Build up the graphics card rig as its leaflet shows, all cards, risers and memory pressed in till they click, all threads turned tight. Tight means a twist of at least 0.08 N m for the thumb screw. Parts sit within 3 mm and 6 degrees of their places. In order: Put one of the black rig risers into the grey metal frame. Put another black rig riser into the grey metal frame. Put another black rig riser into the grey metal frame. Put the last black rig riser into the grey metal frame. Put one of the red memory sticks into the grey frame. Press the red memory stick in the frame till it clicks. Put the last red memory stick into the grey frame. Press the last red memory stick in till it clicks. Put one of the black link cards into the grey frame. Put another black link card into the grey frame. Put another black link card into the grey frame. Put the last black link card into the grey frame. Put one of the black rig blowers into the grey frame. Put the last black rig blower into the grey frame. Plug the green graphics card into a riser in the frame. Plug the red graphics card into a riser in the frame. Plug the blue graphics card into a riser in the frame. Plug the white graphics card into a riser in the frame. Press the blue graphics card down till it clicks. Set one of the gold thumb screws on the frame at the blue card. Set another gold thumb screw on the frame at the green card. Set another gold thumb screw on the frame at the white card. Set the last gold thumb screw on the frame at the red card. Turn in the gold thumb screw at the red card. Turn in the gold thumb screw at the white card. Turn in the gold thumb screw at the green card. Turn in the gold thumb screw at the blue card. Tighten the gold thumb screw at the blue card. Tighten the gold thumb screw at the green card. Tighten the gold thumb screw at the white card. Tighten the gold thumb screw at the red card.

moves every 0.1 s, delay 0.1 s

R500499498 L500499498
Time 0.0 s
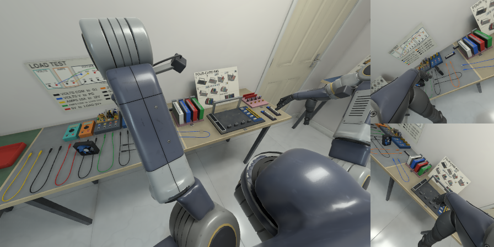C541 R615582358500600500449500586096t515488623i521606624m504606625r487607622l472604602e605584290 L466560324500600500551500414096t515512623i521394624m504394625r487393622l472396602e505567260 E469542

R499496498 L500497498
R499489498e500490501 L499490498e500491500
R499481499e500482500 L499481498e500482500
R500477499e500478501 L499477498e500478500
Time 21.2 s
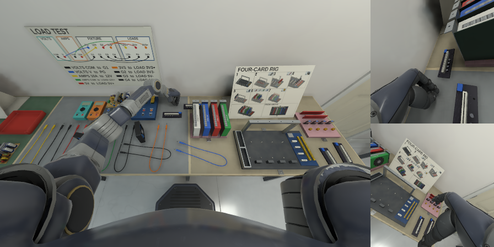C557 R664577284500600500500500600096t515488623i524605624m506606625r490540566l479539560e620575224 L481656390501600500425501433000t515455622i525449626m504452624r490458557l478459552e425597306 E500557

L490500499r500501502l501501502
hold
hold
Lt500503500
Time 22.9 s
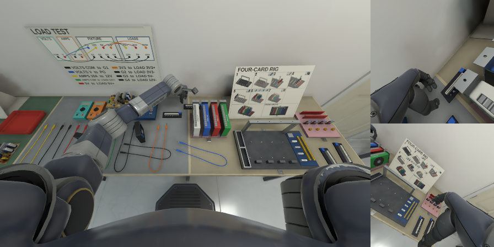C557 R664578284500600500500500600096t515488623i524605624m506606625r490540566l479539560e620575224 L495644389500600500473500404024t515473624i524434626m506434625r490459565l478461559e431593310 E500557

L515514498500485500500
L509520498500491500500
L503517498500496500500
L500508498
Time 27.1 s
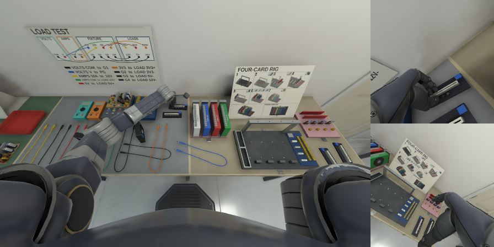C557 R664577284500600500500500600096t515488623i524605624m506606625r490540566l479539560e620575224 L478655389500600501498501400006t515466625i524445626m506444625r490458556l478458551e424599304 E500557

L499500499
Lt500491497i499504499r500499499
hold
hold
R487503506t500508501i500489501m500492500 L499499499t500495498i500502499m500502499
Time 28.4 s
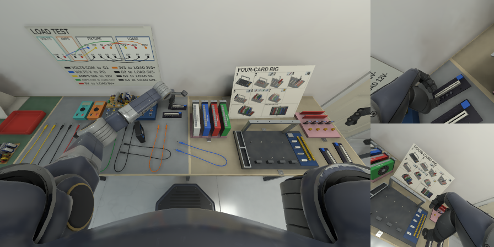C557 R635587301500600499501501600051t515513624i524577625m506581625r490540566l479539560e615590227 L476648386500600501493501400021t515472625i524436625m506437625r490458558l478459552e418598302 E500557

R454512525t500509500i500495500m500488500e496513514 L475483470500517499500l501501505
R455513525501501501500t500509500i500496500m500495500e496512516 L475484469499518500500r500500502l501501504
R455513525t500503500m500496500 L475485469499518500500r500500502
R455513525t500504500m500498500 L475485469499518500500r500500502
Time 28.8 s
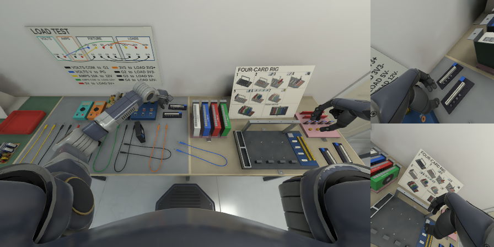C557 R616592312500600500503500600028t515525624i524567626m506567625r490540566l479539560e613596233 L466640374500600501469501405023t515472624i524435625m506435625r490459563l479461558e404599292 E500557

R455513525t500505499i499496499m500495499 L475485469499518500500l500500501e473494474
R455513525500501500500t500502500i500499500m500499500 L475485469499518500500e475492474
R455512525 L475484469499518500500e479493474
R455513525i500502500 L475484469499518500500e481493474
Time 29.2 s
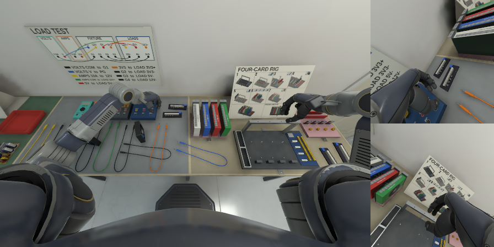C557 R596598324500600500504500600020t515530624i523564625m506564625r490540566l479539560e613599244 L455634361500600501444501417023t515472624i524435625m506434625r490459565l479461559e392597279 E500557

R456513525i500501500 L475484469500518500500e483493475
R456513525501501500500 L475484470500518500500
R456513525 L475484470499518499500r500501501
R455513525e490496539 L474484469499518499500
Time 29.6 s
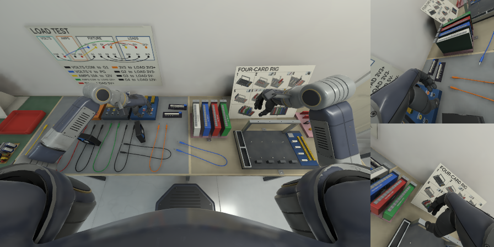C557 R576604336500600500505500600022t515528624i524565625m506565625r490540566l479539560e611600259 L444627347500600501424501435023t515472624i524435625m506434625r490459565l479461560e385595267 E500557

R455513525500501500500e488495539 L474484469499518500500
R456513525e483497539 L475485470499518500500
R456513525e480498538 L475485470499518500500
R456513525e477497537 L475484469499517500500
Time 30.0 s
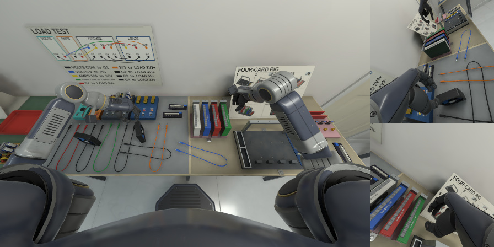C557 R556611348500600499506501600022t515528624i524565625m506565625r490540566l479539560e605599276 L434620334501600501409501458023t515472624i524435625m506434625r490460566l479461560e381592258 E500557

R456513525501501500500e474496536 L476484469499517500500
R456513525e472496534 L476484470499518500500
R457512525e470495532 L476485471499517500500
R457512525e468494529 L480487476500514500500
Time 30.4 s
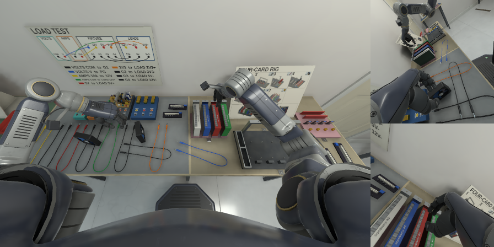C557 R536617359500600500507500600022t515528624i524565625m506565625r490540566l479539560e594597292 L423613320501600500401501484023t515472624i524435625m506434625r490460566l479461560e378588250 E500557

R456513525501501500500e465494527 L486490482499511500500e495486493
R457513525e463493525 L493494490499506500500e495488497
R458513525e462492523
R459516525e462493519 L500500499
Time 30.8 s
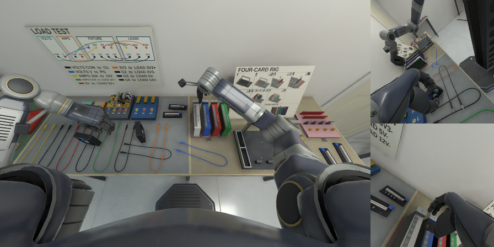C557 R517623371501600500508500600022t515528624i524565625m506565625r490540566l479539560e579594305 L416609313501600500400501500023t515472624i524435625m506434625r490460566l479461560e376584246 E500557

R462519523501501501500e462494514
R469524518
R476527515
R479530513
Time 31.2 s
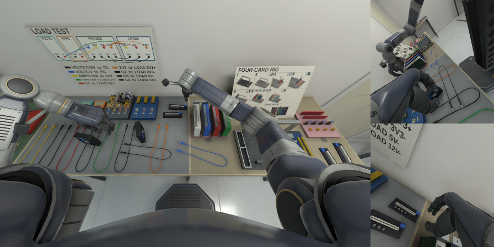C557 R499632381501600500509500600022t515528624i524565625m506565625r490540566l479539560e563592311 L416610313501600500400501500023t515472624i524435625m506434625r490460566l479461560e376584246 E500557

R480530512
R487529508
R494525504 L501499499
R499515501
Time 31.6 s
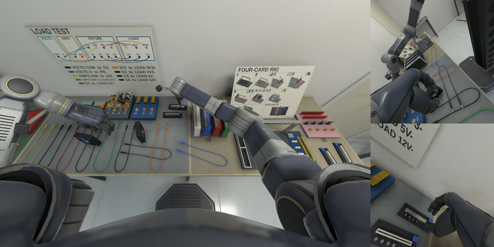C557 R490645387501600500508500600022t515528624i524565625m506565625r490540566l479539560e551593311 L416610313501600500400501500023t515472624i524435625m506434625r490460566l479461560e376584246 E500557

hold
hold
hold
hold
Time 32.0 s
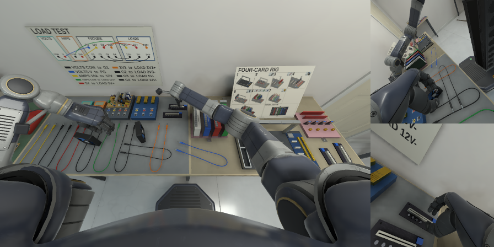C557 R490649387500600500509500600022t515528624i524565625m506565625r490540566l479539560e550594311 L416610313501600500400501500023t515472624i524435625m506434625r490460566l479461560e376584246 E500557

hold
L502499499
R502498499 L503500498
hold
L501499499
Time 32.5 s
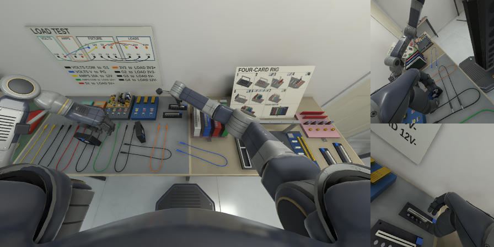C557 R490649387500600500509500600022t515528624i524565625m506565625r490540566l479539560e550594311 L417610312501600500400501500023t515472624i524435625m506434625r490460566l479461560e376584246 E500557

hold
hold
R502508499
R503516499499499500500
R503518499
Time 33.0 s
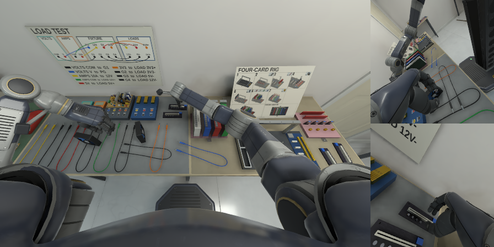C557 R490652387500600500508500600022t515528624i524565625m506565625r490540566l479539560e550595311 L417610313501600500400501500023t515472624i524435625m506434625r490460566l479461560e376584246 E500557

R502514500e498501499
R501508499
hold
hold
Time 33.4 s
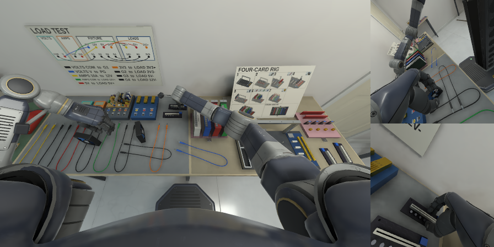C557 R491657387500600499508501600022t515528624i524565625m506565625r490540566l479539560e549595310 L417610313501600500400501500023t515472624i524435625m506434625r490460566l479461560e376584246 E500557

R502499499
Rt500505500i500496500m500495500
Ri500495500
Rt500505500i500495500m500494500
Rt500505500i500495500m500494500
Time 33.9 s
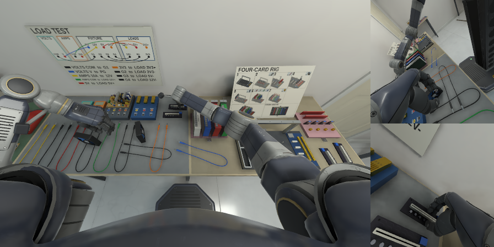C557 R491657387500600499508501600016t515532625i524562625m506562626r490540566l479539560e549596310 L417610313501600500400501500023t515472624i524435625m506434625r490460566l479461560e376584246 E500557

Rt500505500i500495500m500494500
Rt500505500i500495500m500494500
Rt500501500i500494500m500499500
Rm500500499
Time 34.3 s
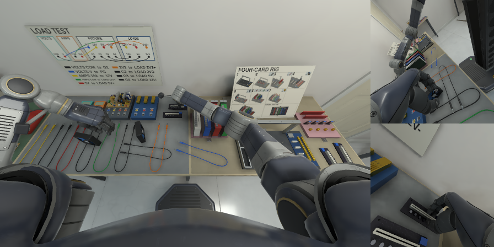C557 R491657387500600499508501600006t515536625i524557626m507556626r490540566l479539560e549596310 L417610313501600500400501500023t515472624i524435625m506434625r490460566l479461560e376584246 E500557

Rt501508497i499497498m499495497r500500499
Rt501516494i498495497m499492496r500500497l500500498
R501498499t502521492i498493496m499491496
R501490499t502519493r500500497l501500497
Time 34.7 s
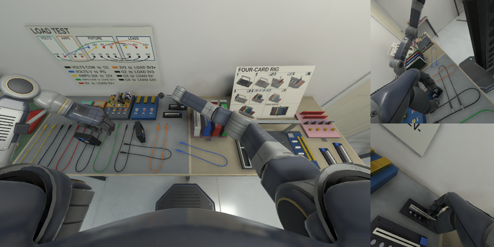C557 R491657387500600499508501600004t515536624i524555625m506555625r490540565l479539559e549596310 L417610313501600500400501500023t515472624i524435625m506434625r490460566l479461560e376584246 E500557

R501481498r500500497
R502470497m500491496r500500497l501501497
R503461496500499500500r500500497
R503457496e509486507
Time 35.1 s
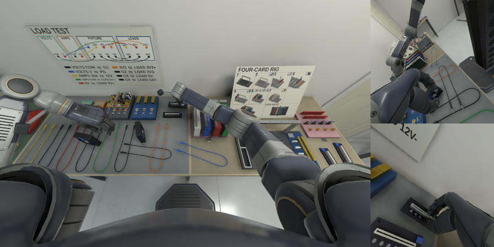C557 R491649387500600500508500600003t515537624i524555625m506555625r490540562l480539556e551594311 L417610312501600500400501500023t515472624i524435625m506434625r490460566l479461560e376584246 E500557

R503457496500499500500r500500497l500500498e508484508
R505459494500498500500e509486506
R508462489500497500500e513490504
R517471477500494500500r499501498l500501498e526500497
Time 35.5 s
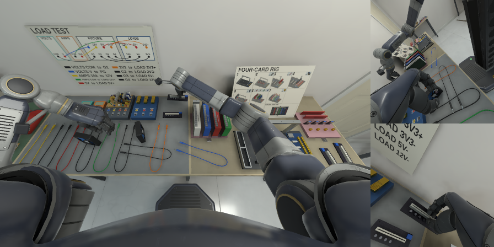C557 R492631385500600500506500600003t515537624i524555625m507555625r491540559l479540553e556588314 L417610313501600500400501500023t515472624i524435625m506434625r490460566l479461560e376584246 E500557

R526483466499491500500e538510489
R532493459499489500500e543516482
R534499457499487500500r500502499l500501499e544519475
R535501457499487500500e544518470
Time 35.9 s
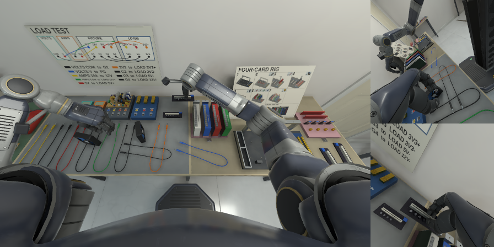C557 R502622372500600500493500600003t515537624i524555625m507555625r490540557l479541551e571591309 L417609312501600500400501500023t515472624i524435625m506434625r490460566l479461560e376584246 E500557

R536502457499486500500e542517465
R537503458499486500500e540516461
R538502459499486500500e538514456
R540502460499485500500e535512451
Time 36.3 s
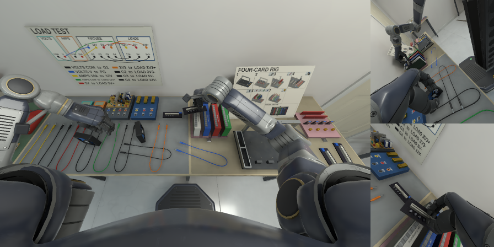C557 R517622354500600500473500596003t515537624i524555625m507555625r490542556l478542551e590599294 L416610313501600500400501500023t515472624i524435625m506434625r490460566l479461560e376584246 E500557

R540502462499484500500e532509448
R541503463499484500500e528506444
R543502465500484500500e524503441
R545502467500483500500
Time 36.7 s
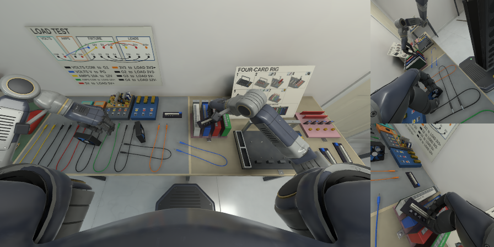C557 R535623337500600500451500587003t515537624i524555625m507555625r490542556l478542551e604604270 L416610313501600500400501500023t515472624i524435625m506434625r490460566l479461560e376584246 E500557

R546502469499482500500
R547504472499482501500
R548507476499482501500
R549511479499481500500
